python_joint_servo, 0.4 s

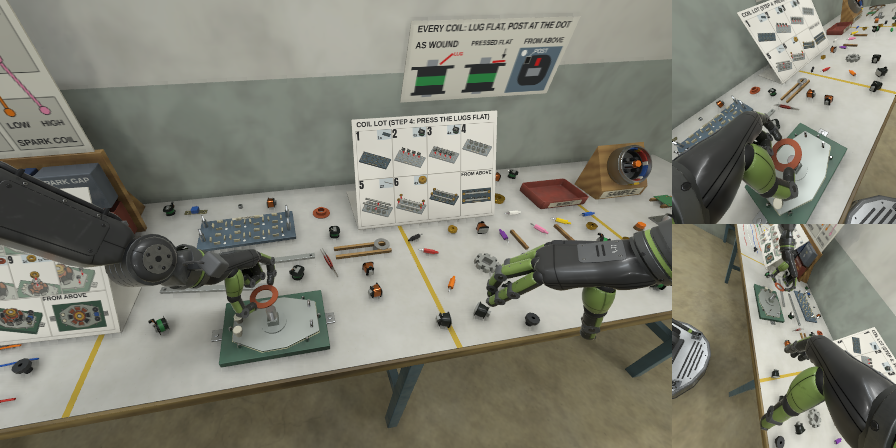R joints 63 80 -51 123 109 -69 -27, 363 -250 1015, 1 0 -100, 38 93 1, 96, tips 15 -12 123, 21 106 124, 4 106 125, -13 107 122, -28 104 102. L joints -45 142 9 125 150 12 -4, 421 174 913, -10 -37 -92, -97 26 0, 29, tips 15 -17 110, 16 -77 111, 6 -45 65, -10 -43 57, -22 -41 52. Torso joints 406. Base. Head 6 41. Camera 106 7 1383, 75 7 -66, 10 -100 0
right.servo_j([1.107, 1.398, -0.895, 2.152, 1.905, -1.202, -0.475])
right.gripper.move(0.096)
right.move_thumb(0.015, -0.012, 0.123)
right.move_index(0.021, 0.106, 0.124)
right.move_middle(0.004, 0.106, 0.125)
right.move_ring(-0.013, 0.107, 0.122)
right.move_little(-0.028, 0.104, 0.102)
left.servo_j([-0.779, 2.479, 0.161, 2.182, 2.613, 0.212, -0.068])
left.gripper.move(0.029)
left.move_thumb(0.015, -0.017, 0.110)
left.move_index(0.016, -0.077, 0.111)
left.move_middle(0.006, -0.045, 0.065)
left.move_ring(-0.010, -0.043, 0.057)
left.move_little(-0.022, -0.041, 0.052)
torso.move(0.406)
base.move(0.000, 0.000, 0.000)
head.move(0.099, 0.719)

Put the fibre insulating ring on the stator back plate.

left.servo_j([-0.896, 2.473, 0.198, 2.138, 2.570, 0.251, -0.078])
left.gripper.move(0.027)
left.move_thumb(0.015, -0.018, 0.109)
left.move_index(0.016, -0.075, 0.110)
left.move_middle(0.006, -0.044, 0.065)
left.move_little(-0.021, -0.041, 0.052)
head.move(0.101, 0.718)
